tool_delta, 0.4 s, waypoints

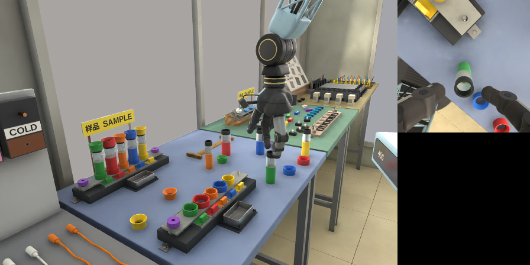R 205 306 784, 0 100 0, -11 0 99, 49, tips 0 -38 175, 30 125 157, 0 35 178, -30 124 157. Base. Camera 426, -1 31 95, 100 4 0

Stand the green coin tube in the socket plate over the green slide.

R500501522500500499488t500507500i500500500m500493500r500500500 B500500500
